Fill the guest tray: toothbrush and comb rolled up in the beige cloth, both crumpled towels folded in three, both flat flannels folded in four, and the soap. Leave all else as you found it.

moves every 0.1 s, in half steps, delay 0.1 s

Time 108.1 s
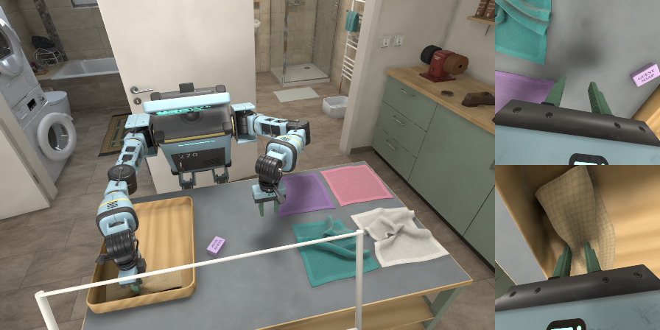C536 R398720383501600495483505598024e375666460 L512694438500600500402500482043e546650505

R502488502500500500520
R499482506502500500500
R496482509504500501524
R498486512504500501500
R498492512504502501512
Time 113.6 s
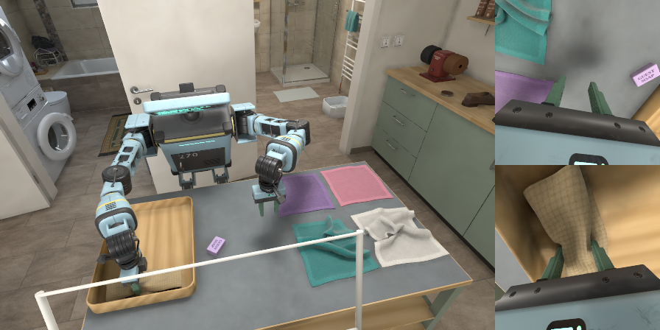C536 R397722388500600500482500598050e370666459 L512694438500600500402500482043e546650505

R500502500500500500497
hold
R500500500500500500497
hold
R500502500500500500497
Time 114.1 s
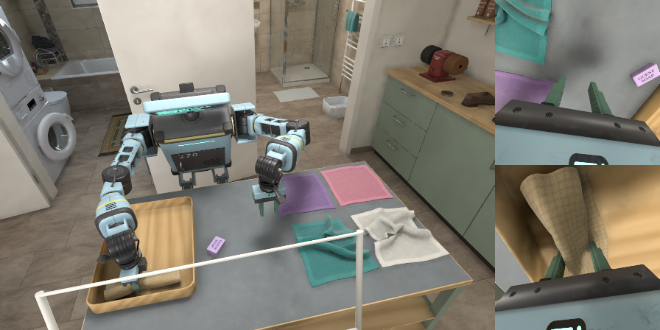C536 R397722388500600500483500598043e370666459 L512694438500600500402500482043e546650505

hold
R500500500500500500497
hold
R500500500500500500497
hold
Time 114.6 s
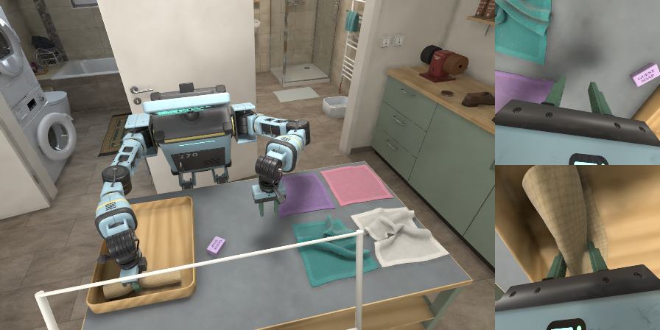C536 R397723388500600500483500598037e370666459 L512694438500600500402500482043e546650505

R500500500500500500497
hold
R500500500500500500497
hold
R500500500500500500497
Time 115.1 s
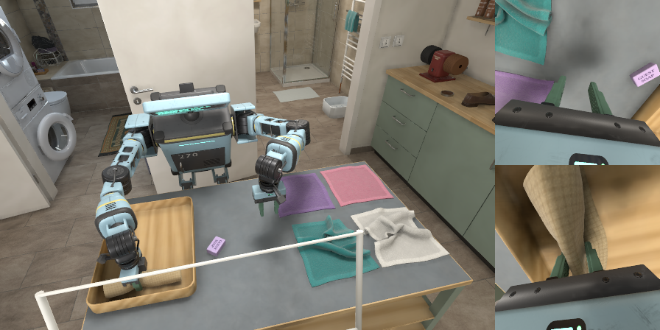C536 R397723388500600500483500598028e370666459 L512694438500600500402500482043e546650505

hold
hold
hold
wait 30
R500500500500500500497
hold
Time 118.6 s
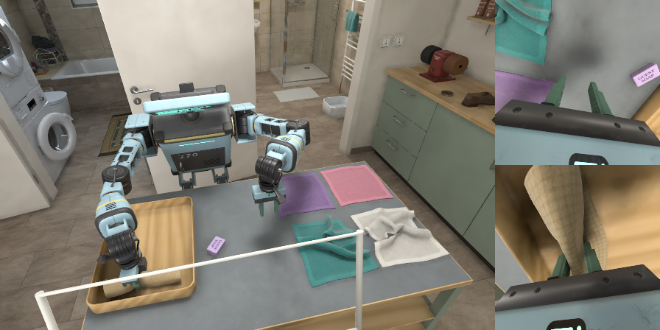C536 R397723388500600500483500598025e370666459 L512694438500600500402500482043e546650505

R500502500500500500497
hold
R500500500500500500497
hold
R500500500500500500497
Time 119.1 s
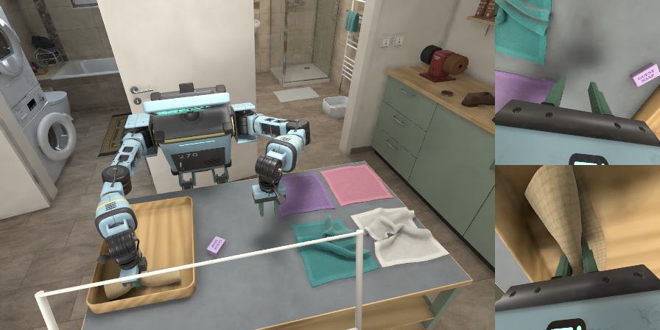C536 R397723388500600500483500598018e369666459 L512694438500600500402500482043e546650505

hold
hold
hold
hold
R500500498496500499500
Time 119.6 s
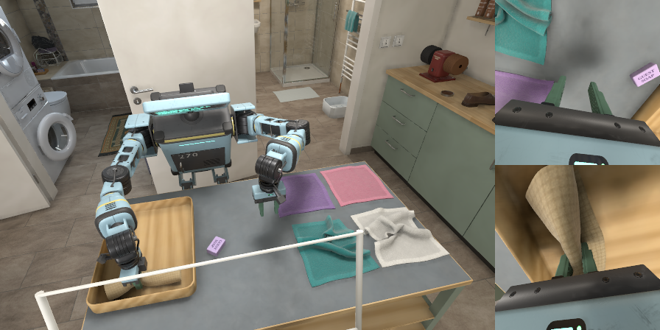C536 R397722388500600500483500598016e369666459 L512694438500600500402500482043e546650505

R501496496492500499500
R500494492488500498500
R501492492487500495497
R501492492483500495500
R502492490480500496500
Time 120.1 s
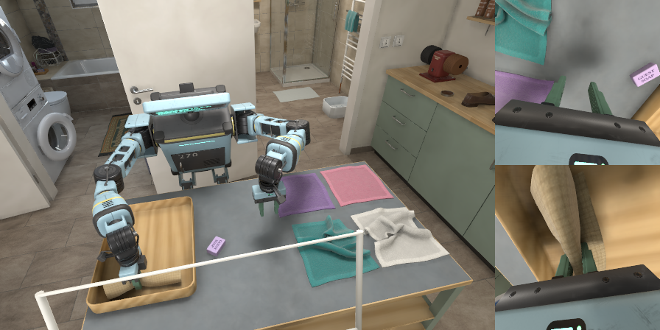C536 R398721386502600491483509598016e362665460 L512694438500600500402500482043e546650505

R502496490480500496500
R502498488483500495500
R502498488483500495500
R502498488480500496500
R502498490480500496500
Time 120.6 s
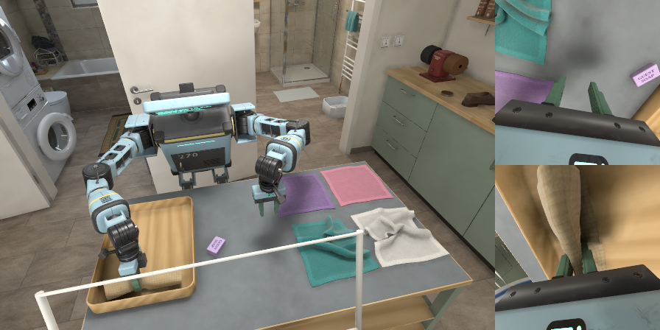C536 R398720383505596473484527595016e352663461 L512694438500600500402500482043e546650505

R502496490480500496500
R502496488480500496500
R502498488482500497500
R502498488482500497500
R502498488480500496500
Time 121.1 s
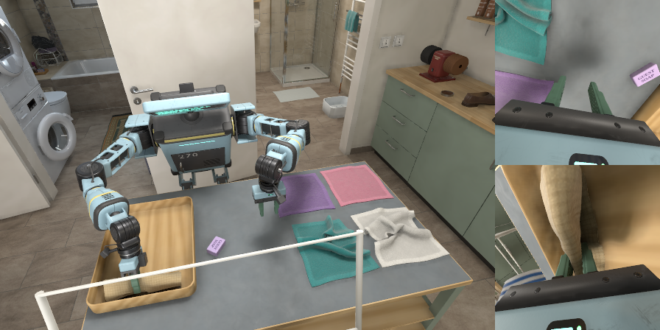C536 R399720380508590456485544588016e345663463 L512694438500600500402500482043e546650505

R503496486481500494500
R502496488483498495500
R502498488482500497500
R502498488484500497500
R501498492486500497500
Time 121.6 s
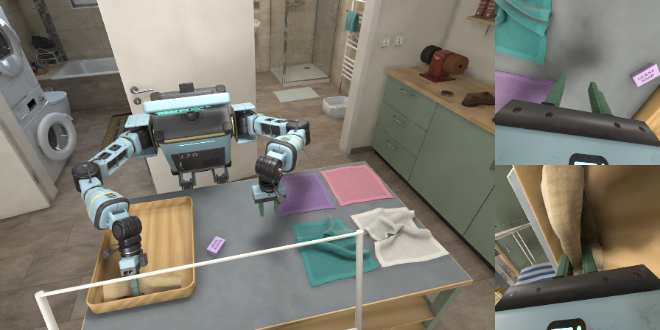C536 R399719377511581443487558580016e340664464 L511694438500600500402500482043e546650505

R501498494490500498500
hold
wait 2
R500500500500500500495
R498498502500500500510
R498498502500500500506
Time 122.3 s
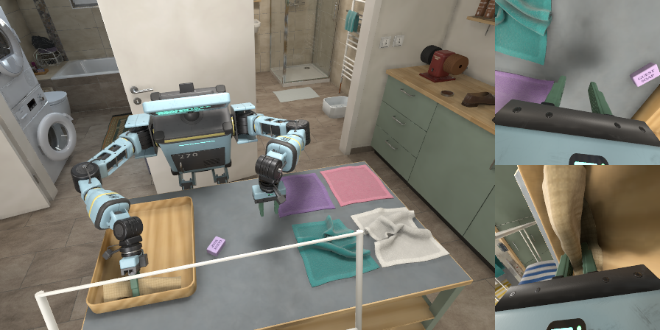C536 R399718376512577437488564576016e339665465 L512694438500600500402500482043e546650505

R500496502500500500513
R500496502
hold
R500498500
hold
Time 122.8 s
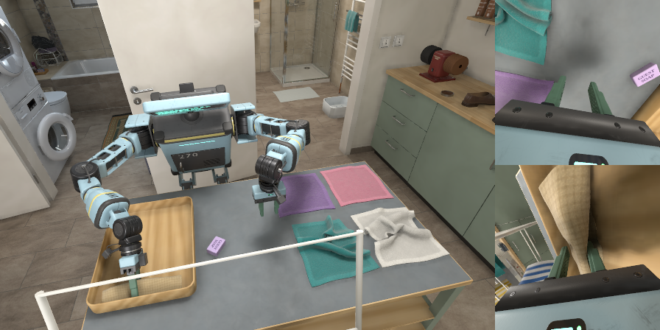C536 R399718376512577437488564576033e338664465 L512694438500600500402500482043e546650505

hold
hold
hold
hold
R499500504
R499500506
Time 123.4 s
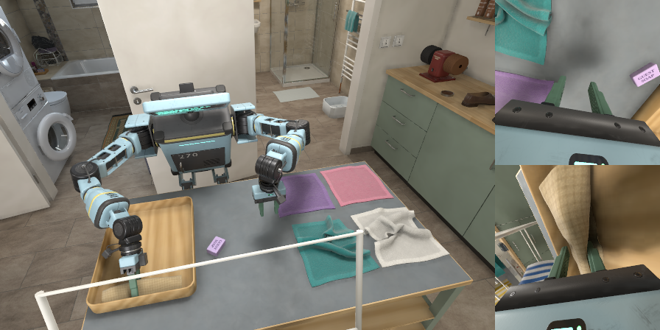C536 R399718376512577437488564576033e338664465 L512694438500600500402500482043e546650505

R498498510
R497498514500500500503
R495498517
R496498520
R496496522e487490506
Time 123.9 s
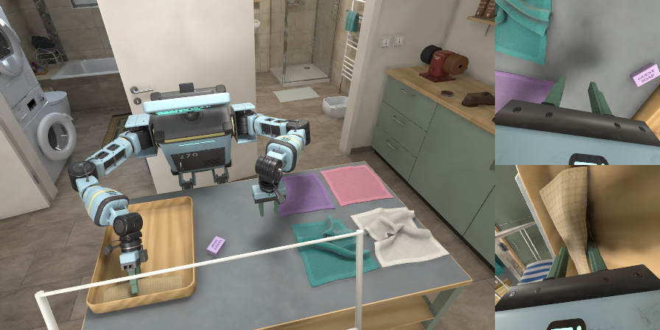C536 R398717380512577437488564576036e336664466 L512694438500600500402500482043e546650505

R496496522e487490506
R496496522e484494507
R496498524500500500503e484498507
R496494524e482496509
R495496526e484492509
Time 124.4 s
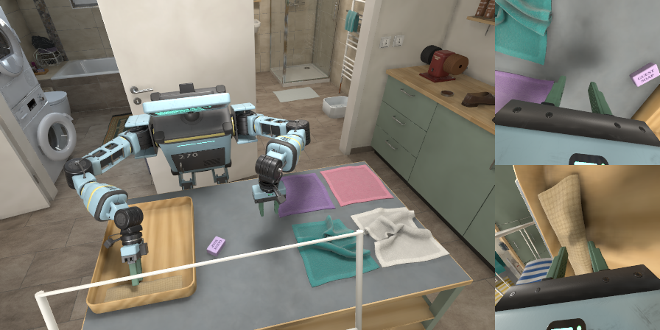C536 R397716386512576437488565575039e332662468 L512693438500600500402500482043e546650505

R495494528e484492509
R495490528
R496492534502500500500
R497480536
R501472537
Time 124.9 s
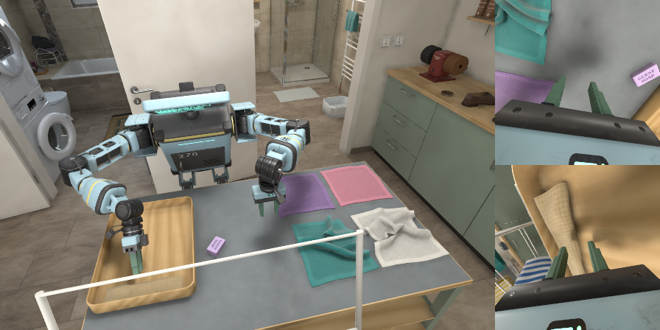C536 R396713394512577437488564576039e327660471 L512694438500600500402500482043e546649506

R502468535502500500500
R504466533511496504500
R506464532522492510500
R509460530526490511500
R509460528526492511500
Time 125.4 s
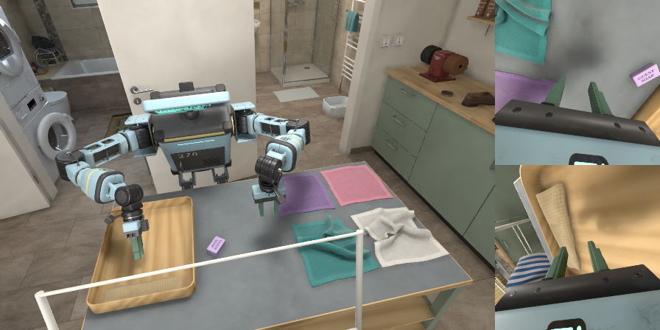C536 R397704404511584446482555582039e325655473 L512694438500600500402500482043e546649506

R506466520521494510500
R506474513513494507500
R503486507507498503500
hold
hold
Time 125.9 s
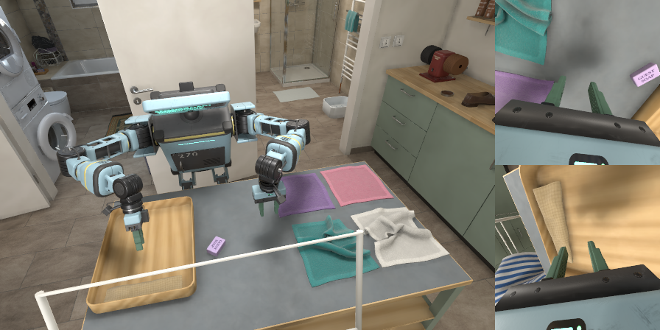C536 R399697408508591459475542587039e329650471 L512694438500600500402500482043e546649506

hold
R511502498502502498505
R525502497506504499512
R542502496508506500500e546488482
R554502496512508500509
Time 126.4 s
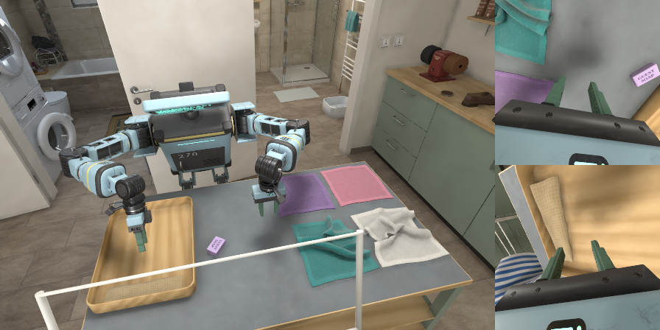C536 R402698408507592462477539589051e332649470 L511694438500600500402500482043e546649506

R560500493514510499500
R567500492514510499509
R567504492514510499500
R567504492514512499508
R565504490512512500500
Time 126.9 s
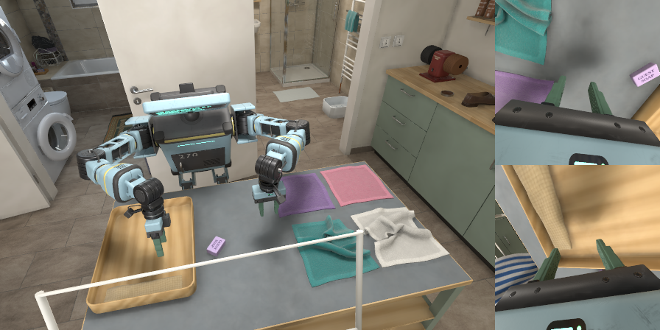C536 R419698406505596474486526595075e351648464 L512694438500600500402500482043e546650505

R565504490512510500504
R565508490508508500500
R563510488504506499504
R566512486504506499500
R564516486504506501504
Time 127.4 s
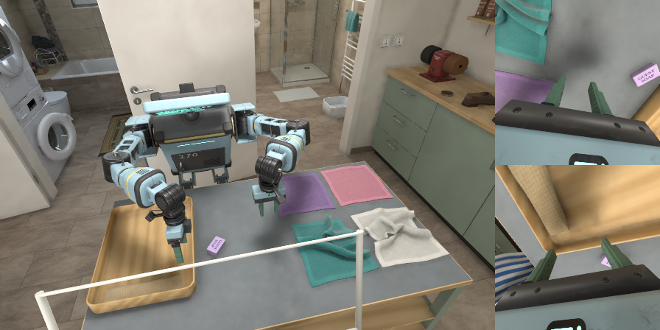C536 R437700403504598483494517598085e374651461 L511694438500600500402500482043e546650505

R559516487504506501500
R553516488504506501500
R539512489
R524508492500502500500
R509504496
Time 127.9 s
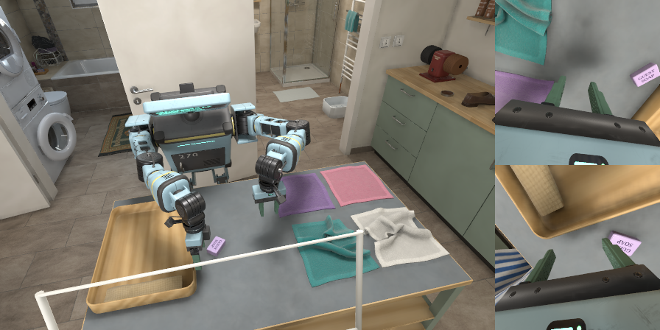C536 R451704400502599487498513599089e401657467 L512694438500600500402500482043e546650505

hold
R498500498
hold
hold
R498500502500500498500 L496502497500506500500
